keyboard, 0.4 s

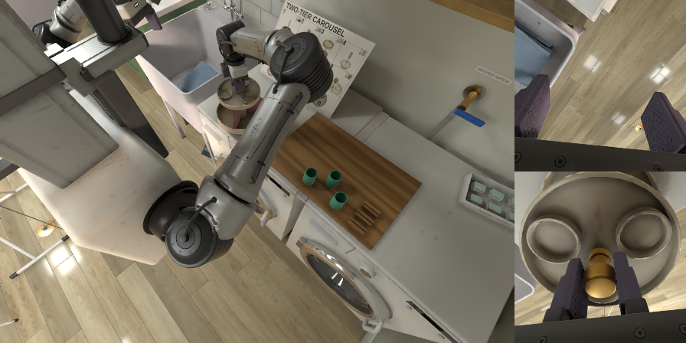R -80 582 658, 0 100 0, 36 0 -93, 28. L -369 451 750, 20 98 -7, -35 0 -94, 94. Base. Camera 770, -2 88 47, 100 2 0

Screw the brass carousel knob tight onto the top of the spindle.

R> s1 e48 x8
